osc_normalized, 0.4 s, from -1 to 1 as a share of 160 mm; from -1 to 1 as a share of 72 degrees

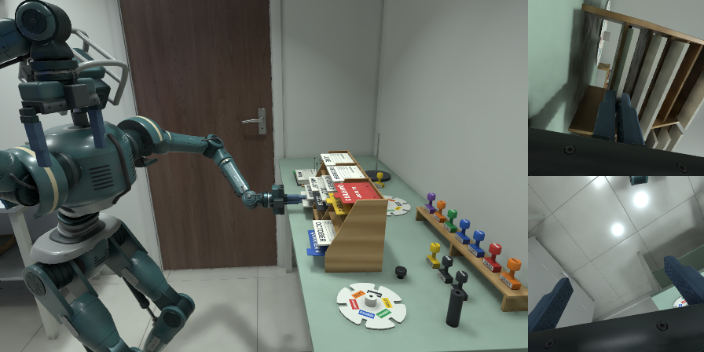R 356 -323 447, 0 0 -100, 0 100 0, 110. L 593 442 55, 96 29 1, -1 1 100, 5. Base. Camera 878 -765 594, -33 88 -33, 94 33 -4

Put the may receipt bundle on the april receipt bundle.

[0.000, 0.000, 0.000, 0.000, 0.000, 0.000, -1.00, -0.072, -0.021, 0.008, 0.000, 0.000, 0.000, 1.00, 0.000, 0.000, 0.000]
